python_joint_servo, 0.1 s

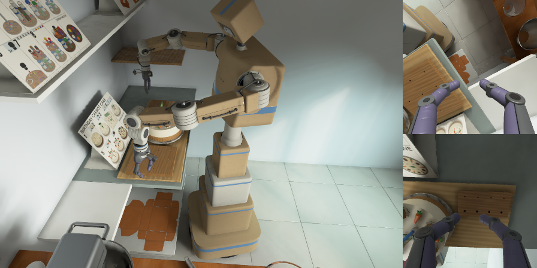R joints 92 36 -121 42 -70 23 -157, 474 -482 1048, 0 0 -100, -23 -97 -1, 33, tips 0 -25 146, 0 25 147. L joints 82 14 -97 42 -78 1 -13, 500 257 1021, 1 0 -100, 66 75 1, 34, tips 0 26 146, 0 -26 147. Torso joints 695. Base. Camera 404 1094 1893, -15 -77 -62, -98 17 3
right.servo_j([1.604, 0.632, -2.114, 0.728, -1.215, 0.404, -2.745])
right.gripper.move(0.033)
right.move_thumb(0.000, -0.025, 0.146)
right.move_index(0.000, 0.025, 0.147)
left.servo_j([1.439, 0.245, -1.693, 0.734, -1.361, 0.022, -0.225])
left.gripper.move(0.034)
left.move_thumb(0.000, 0.026, 0.146)
left.move_index(0.000, -0.026, 0.147)
torso.move(0.695)
base.move(0.000, 0.000, 0.000)

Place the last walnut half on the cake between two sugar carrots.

finish()
